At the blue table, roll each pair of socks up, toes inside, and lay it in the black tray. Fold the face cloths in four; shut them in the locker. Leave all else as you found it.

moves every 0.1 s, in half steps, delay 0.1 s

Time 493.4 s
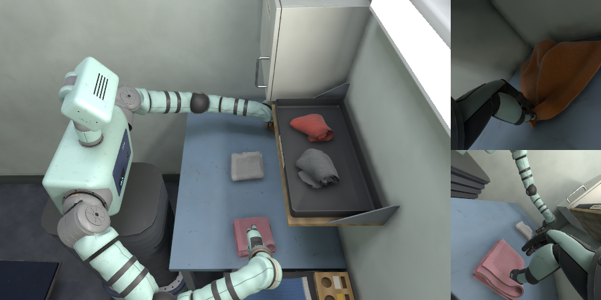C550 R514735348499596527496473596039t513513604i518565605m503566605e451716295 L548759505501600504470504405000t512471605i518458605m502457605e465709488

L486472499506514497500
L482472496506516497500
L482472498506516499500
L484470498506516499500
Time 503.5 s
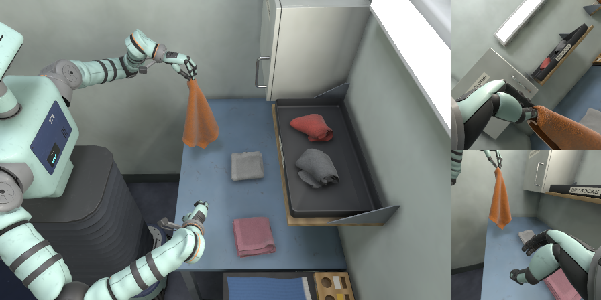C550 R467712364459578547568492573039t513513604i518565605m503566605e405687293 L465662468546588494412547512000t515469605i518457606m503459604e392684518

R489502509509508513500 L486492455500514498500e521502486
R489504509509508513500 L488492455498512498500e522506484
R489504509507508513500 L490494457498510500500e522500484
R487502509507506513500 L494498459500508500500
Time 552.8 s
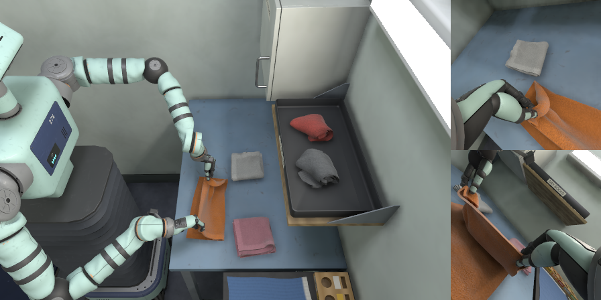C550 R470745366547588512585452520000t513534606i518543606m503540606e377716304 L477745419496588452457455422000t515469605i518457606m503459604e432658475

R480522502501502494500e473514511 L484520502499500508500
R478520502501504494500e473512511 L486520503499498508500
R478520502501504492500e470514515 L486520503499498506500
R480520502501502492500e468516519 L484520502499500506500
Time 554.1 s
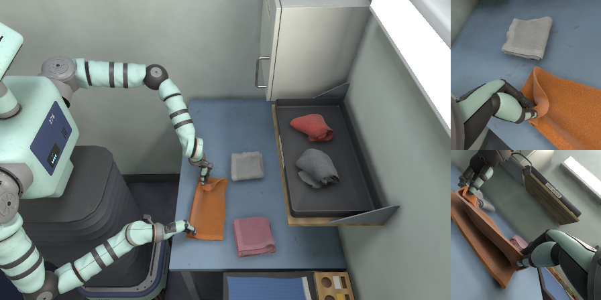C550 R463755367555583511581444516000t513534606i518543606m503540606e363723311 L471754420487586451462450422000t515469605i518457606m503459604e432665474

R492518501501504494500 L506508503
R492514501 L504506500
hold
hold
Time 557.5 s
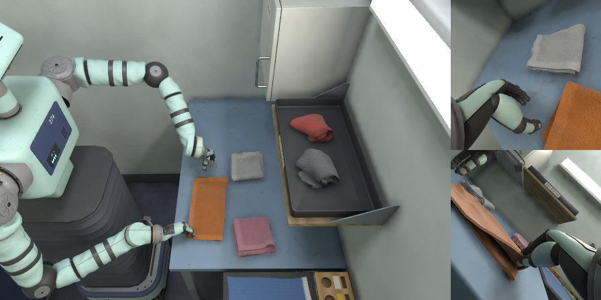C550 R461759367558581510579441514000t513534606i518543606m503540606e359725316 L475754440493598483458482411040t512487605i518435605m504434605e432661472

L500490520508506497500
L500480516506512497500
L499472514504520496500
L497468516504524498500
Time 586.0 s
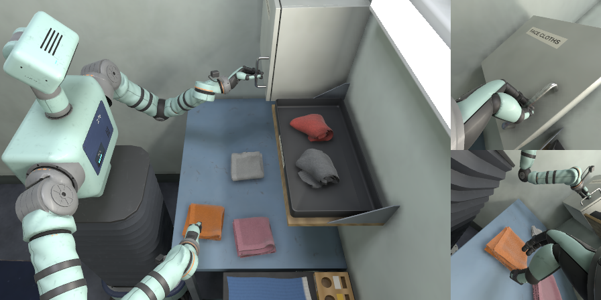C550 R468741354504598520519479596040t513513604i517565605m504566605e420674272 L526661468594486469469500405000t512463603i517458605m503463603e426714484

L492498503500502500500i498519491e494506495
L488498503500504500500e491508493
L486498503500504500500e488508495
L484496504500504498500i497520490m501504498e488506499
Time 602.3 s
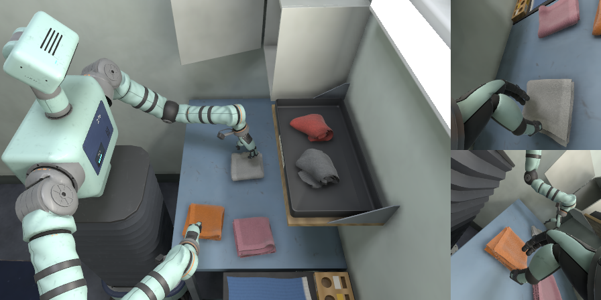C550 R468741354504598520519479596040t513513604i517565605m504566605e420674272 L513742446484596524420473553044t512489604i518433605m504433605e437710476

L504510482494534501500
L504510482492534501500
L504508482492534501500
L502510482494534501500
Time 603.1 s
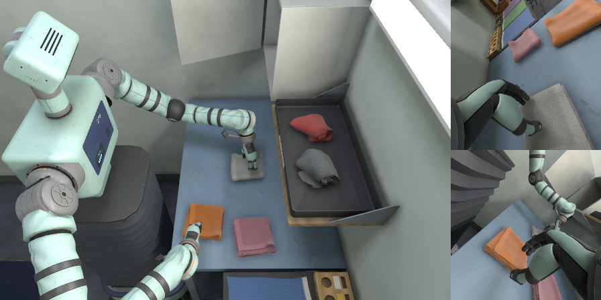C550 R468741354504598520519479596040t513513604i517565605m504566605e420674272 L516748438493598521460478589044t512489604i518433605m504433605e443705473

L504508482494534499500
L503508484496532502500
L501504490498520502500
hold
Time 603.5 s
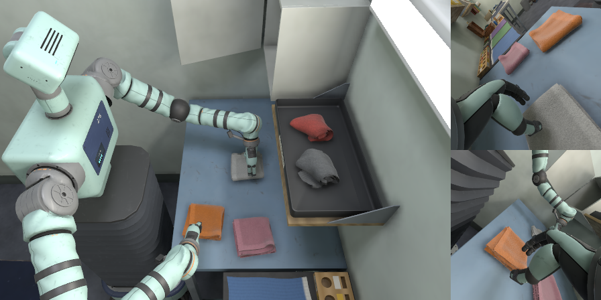C550 R468741354504598520519479596040t513513604i517565605m504566605e420674272 L517751434498598518485482597044t512489604i518433605m504433605e448701469

hold
hold
hold
hold
L496512500
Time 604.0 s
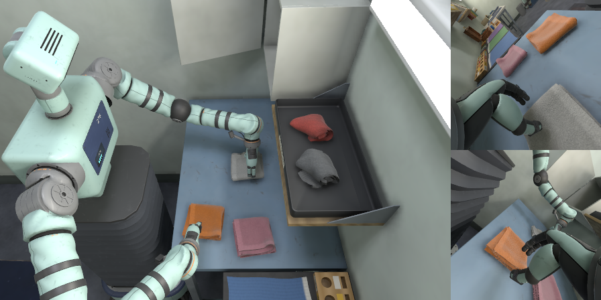C550 R468741354504598520519479596040t513513604i517565605m504566605e420674272 L517751433498598518488482598044t512489604i518433605m504433605e449701468

L492526499
L492530497
L492528497
L494516499
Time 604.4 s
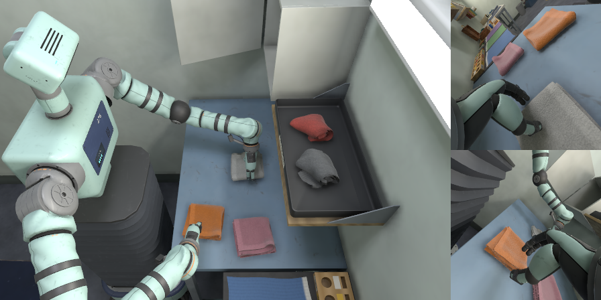C550 R468741354504598520519479596040t513513604i517565605m504566605e420674272 L517757432498598518488482598044t512489604i518433605m504433605e448702467

hold
hold
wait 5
L498500500
L498504500
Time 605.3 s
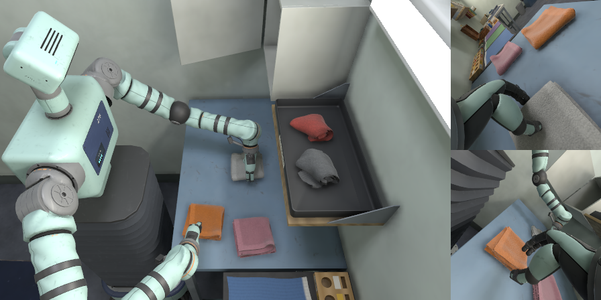C550 R468741354504598520519479596040t513513604i517565605m504566605e420674272 L516759432498598518488482598044t512489604i518433605m504433605e448702467

L498506502
L498508502
L498508502
L498506502
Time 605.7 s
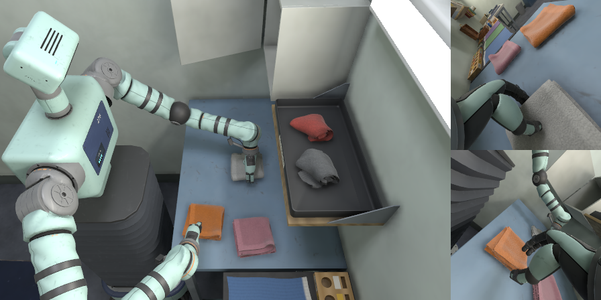C550 R468741354504598520519479596040t513513604i517565605m504566605e420674272 L516761432498598518488482598044t512489604i518433605m504433605e448702466

hold
hold
L498498502
Lt501500501
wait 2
L496498504t500495500i500505500m500505500
L495500506502500500500
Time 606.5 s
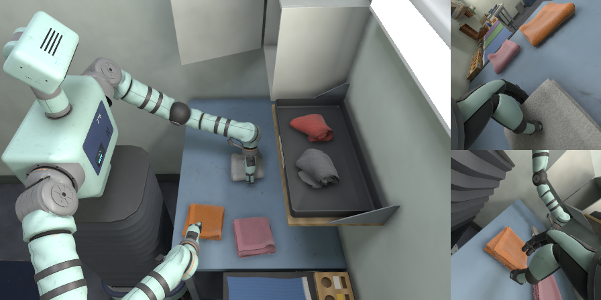C550 R468741354504598520519479596040t513513604i517565605m504566605e420674272 L516762432498598518488482598044t513489605i518433605m504433605e448702466

L497500508504500500500i500505500
L497498506504500500500t501495500i500505500m500505500
L497498506506500501500t500495500i500505500m500505500
L497500506506500501500i500505500
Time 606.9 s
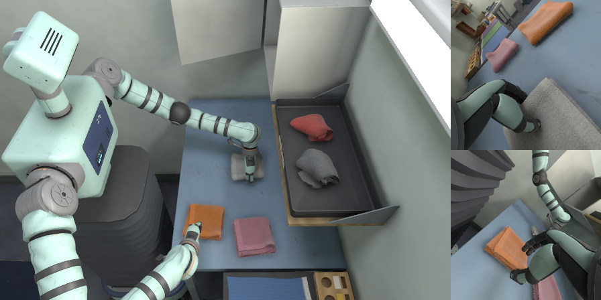C550 R468741354504598520519479596040t513513604i517565605m504566605e420674272 L516762433497598521488479597033t512484605i518439605m504439605e448702466

L497500506508500501500t500495500i500505500m500505500
L497498506510500501500t500495500i500505500m500505500
L497498506512500501500t500495500i500505500
L498498504514500501500t500494500i500505500m500505500
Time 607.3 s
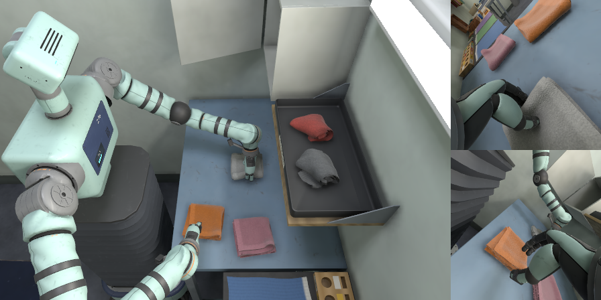C550 R468741354504598520519479596040t513513604i517565605m504566605e420674272 L516762434497596528488472595023t512480605i518444605m504444605e449701465

L498498504516500502500t500494500i500506500m500505500
L498500504518500502500t500494500i500506500m500505500
L498500502518500502500t501493499i500507499m500506499
L498500502516500502500t501492499i500508499m500506499
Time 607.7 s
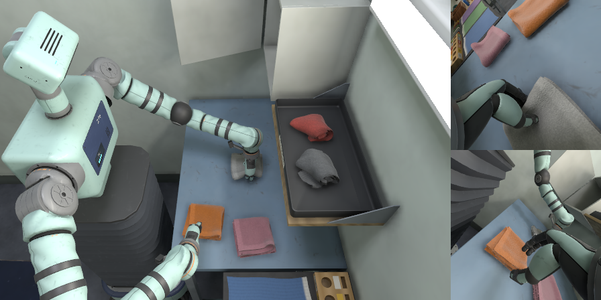C550 R468741354504598520519479596040t513513604i517565605m504566605e420674272 L516762435495592540489460591016t512477605i518449606m504448606e450700463

L498498504510500501500t501496499i500508499m500506499
hold
Li500504499m500506499
Li500502499m499506500
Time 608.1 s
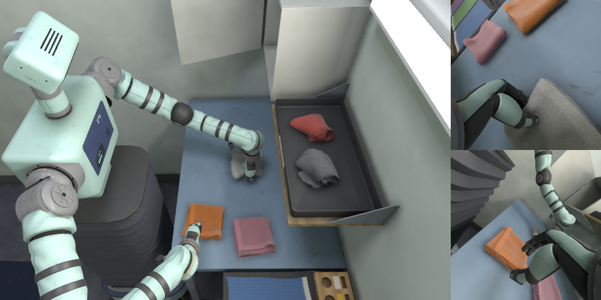C550 R468741354504598520519479596040t513513604i517565605m504566605e420674272 L516762435495589546489454588013t512479606i518453606m504452606e452699461

Lm500506499
Lm500507499
hold
Lt502484496i499509497m500506497
Lt503473492i498515494m500509495
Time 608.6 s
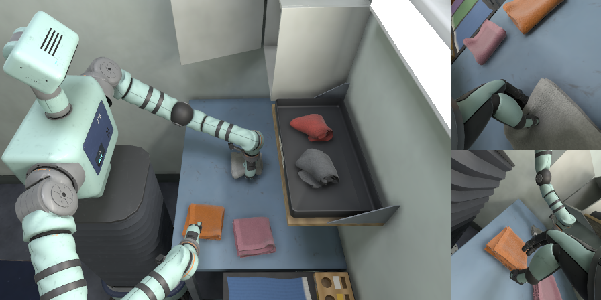C550 R468741354504598520519479596040t513513604i517565605m504566605e420674272 L516762436495589546489454588013t512479606i518453606m503456607e451699461

Lt504466487i498520491m501511493
hold
Lt505468487
Lm498511494
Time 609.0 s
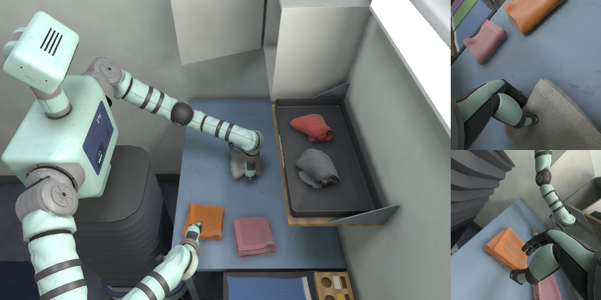C550 R468741354504598520519479596040t513513604i517565605m504566605e420674272 L516762436495589546489454588007t512476605i517456605m507456606e451699461

hold
L498492502i499518491
L498484502m499512493
L498478504498500500500t505468486
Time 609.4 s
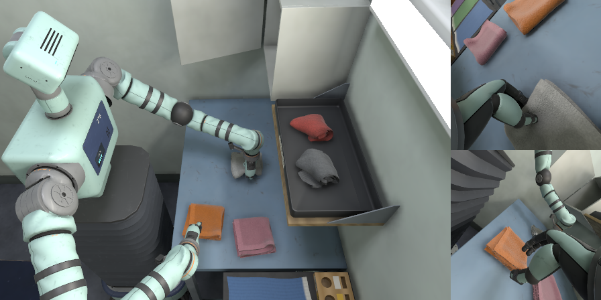C550 R468741354504598520519479596040t513513604i517565605m504566605e420674272 L516761436495589546489454588007t511476605i517456605m505456606e451699461

L498478504
L496478504498500500500i499519491m500512494
L496476504496500500500
L495474506494498499500
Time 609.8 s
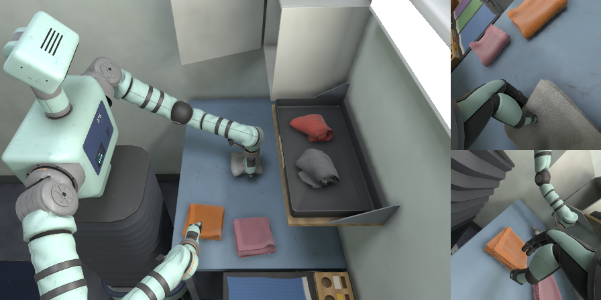C550 R468741354504598520519479596040t513513604i517565605m504566605e420674272 L516757436495590544489455589007t511476605i517456606m506456606e451699463

L495472510494496499500
L493470511492496499500
L493470511490496499500
L493470511490496499500
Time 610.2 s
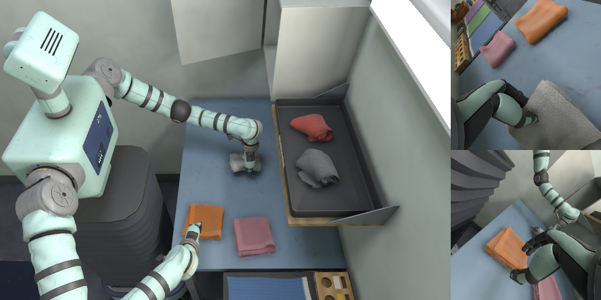C550 R468741354504598520519479596040t513513604i517565605m504566605e420674272 L515751437495592539487461591007t512476605i518457606m508456607e449701467

L491470511492494499500
L491470511492494499500
L493470511490496499500
L493470509490496499500
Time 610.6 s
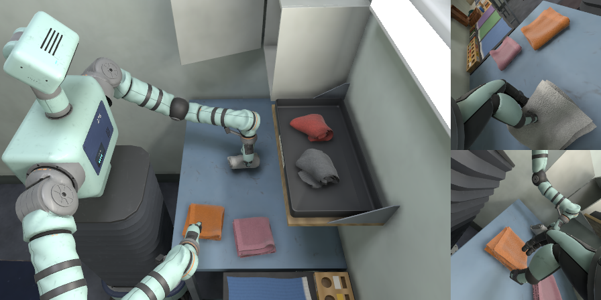C550 R468741354504598520519479596040t513513604i517565605m504566605e420674272 L513745439494594532483467593007t512475605i518456606m508456607e447702472

L493470511492496499500
L491468515490492495500
L489462515489486493500
L488460517491484491500
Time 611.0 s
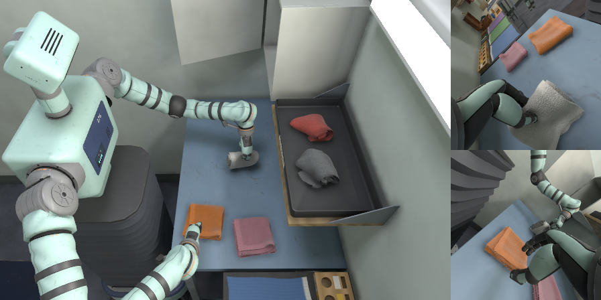C550 R468741354504598520519479596040t513513604i517565605m504566605e420674272 L512739442496597525477475594007t512475605i518456606m508455607e445703476

L488460519491484491500
L490460519489486491500
L490460517489486491500t505469487e480510516
L488460517491484491500
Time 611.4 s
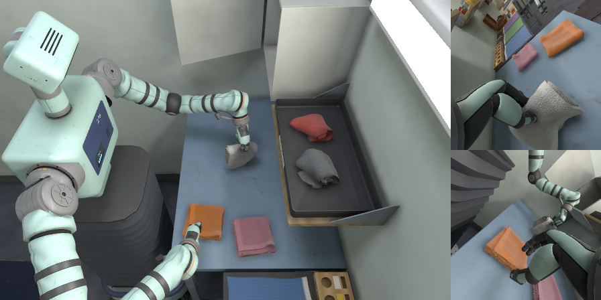C550 R468741354504598520519479596040t513513604i517565605m504566605e420674272 L510730445500598517464484592006t511474605i518456606m508455607e440705483

L488458517491484491500
L488460517489484491500m496514492
L490460517489486491500
L493474513493490493500
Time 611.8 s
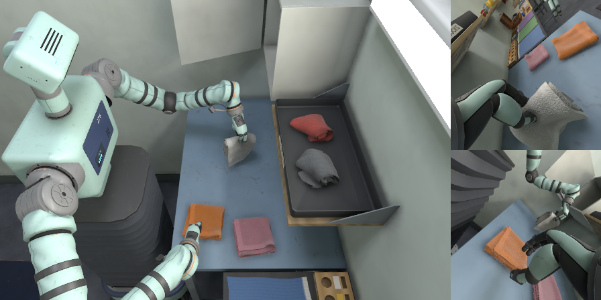C550 R468741354504598520519479596040t513513604i517565605m504566605e420674272 L508722449506599510452494588006t510474605i518456606m508454608e435707487

L495488506
hold
hold
L498498500
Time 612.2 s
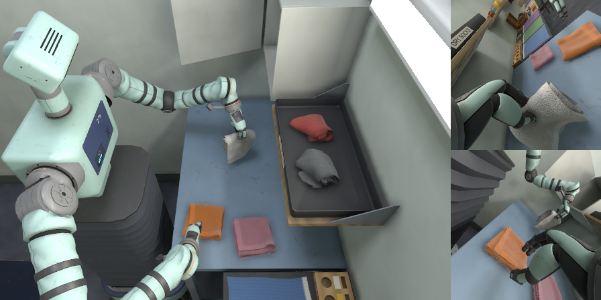C550 R468741354504598520519479596040t513513604i517565605m504566605e420674272 L508719450508599508449497586006t509474605i518456606m508454608e434707489

hold
hold
L498498500
hold
hold
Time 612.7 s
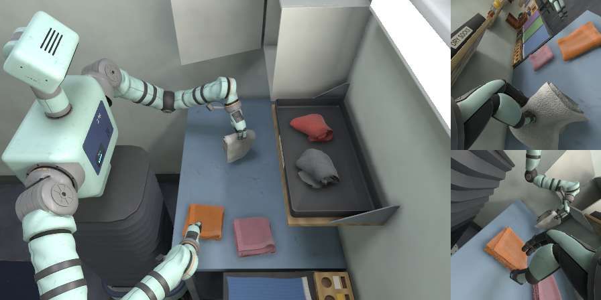C550 R468741354504598520519479596040t513513604i517565605m504566605e420674272 L508720449508599508450497586006t509474605i518456606m508454608e434707488

hold
hold
hold
hold
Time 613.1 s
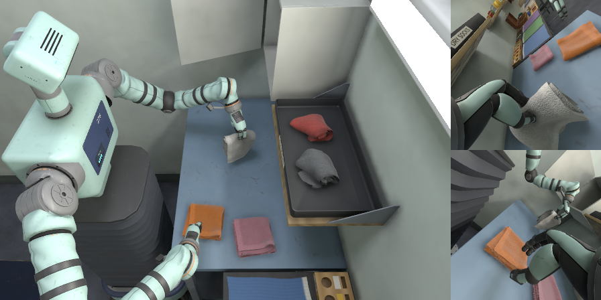C550 R468741354504598520519479596040t513513604i517565605m504566605e420674272 L508720449508599508450497586006t509474605i518456606m508454608e434707488

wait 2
Le502510480
Le502520456
Le501524442
Le502520438
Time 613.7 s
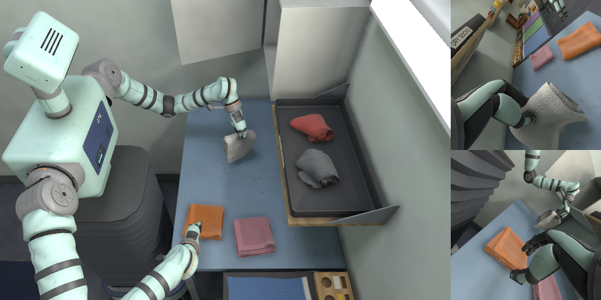C550 R468741354504598520519479596040t513513604i517565605m504566605e420674272 L508720449508599508450497586006t509474605i518456606m508454608e434709484

Le502512456
hold
hold
hold
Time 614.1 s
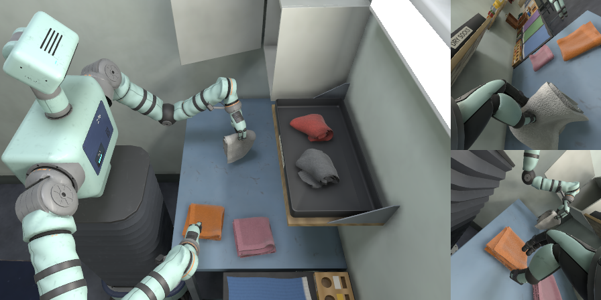C550 R468741354504598520519479596040t513513604i517565605m504566605e420674272 L508720449508599508450497586006t509474605i518456606m508454608e434712475

hold
L493472509494490495500
L490444519489480491500
L488436523489478491500e497498514
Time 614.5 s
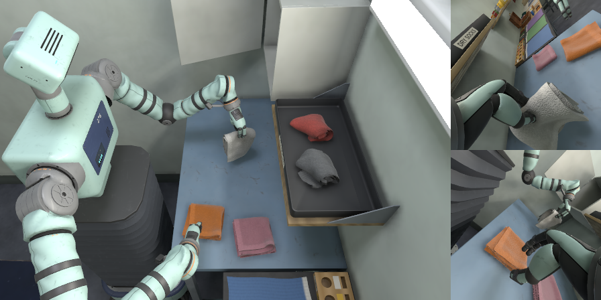C550 R468741354504598520519479596040t513513604i517565605m504566605e420674272 L507716451510599506445500583006t509473605i518456606m508454608e434712476

L488436523489478491500e499498510
L490438523487478491500
L492438521487478489500
L490438521487478489500
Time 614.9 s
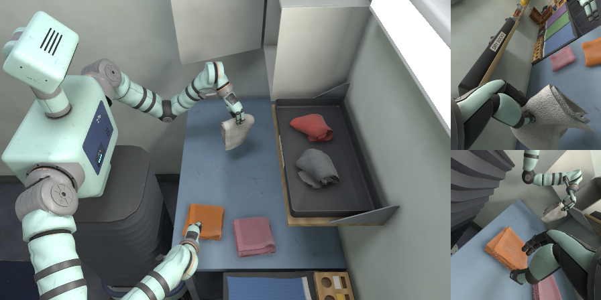C550 R468741354504598520519479596040t513513604i517565605m504566605e420674272 L506702455516599499432512572005t507473604i518456606m508453608e433712479

L488438521489478491500e505492513
L488438521489478491500e507490509
L490438521487478489500e509488513
L498440524489478489500e513486513
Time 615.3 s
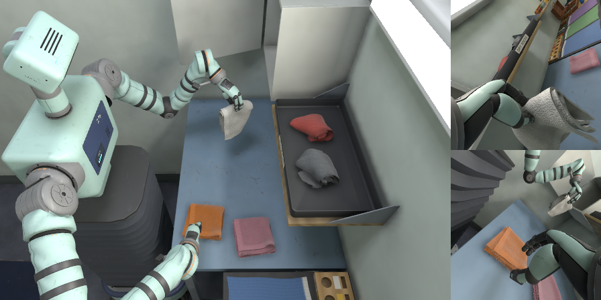C550 R468741354504598520519479596040t513513604i517565605m504566605e420674272 L504689460525597494422523558005t506472604i518457606m508453608e434710483

L504442524491480489500e517484510
L506440527491482489500t510472488e519480508
L506442527491480489500e520480506
L506442525493480489500e520480506
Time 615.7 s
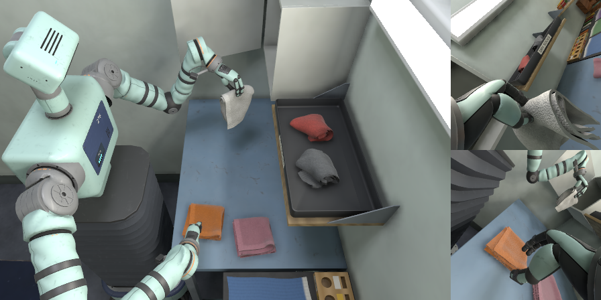C550 R468741354504598520519479596040t513513604i517565605m504566605e420674272 L505676465533594492416534543004t505471604i518457605m508453608e437706486

L506442525493480487500e520478506
L506442525493480487500e520478504
L506442525491482489500e522478502
L508442525491480489500
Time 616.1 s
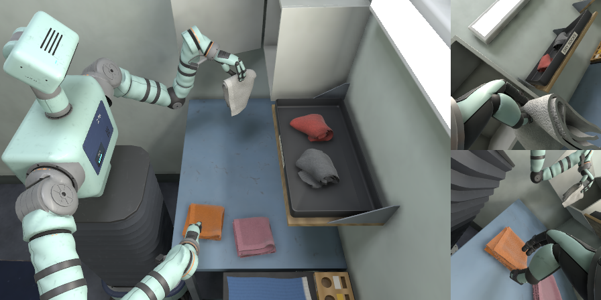C550 R468741354504598520519479596040t513513604i517565605m504566605e420674272 L508663470542590492414543528003t504471603i518458605m508453608e442701487

L508442525493480487500
L506442525493480487500t512473489
L506446525493482489500
L514462525495486491500e519482494
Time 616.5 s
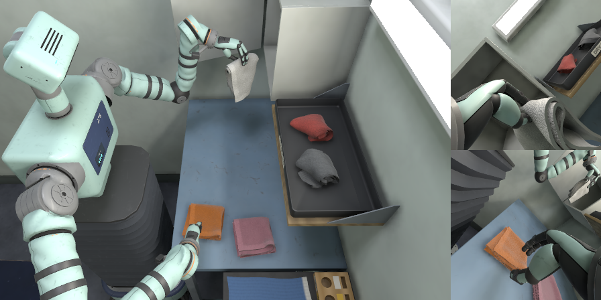C550 R468741354504598520519479596040t513513604i517565605m504566605e420674272 L510651476551586494415551512002t503470603i518458605m509453608e446695489

L524478524499490494500
L528484523500492496500m496517491
L528486523500492496500
L526486525500492496500
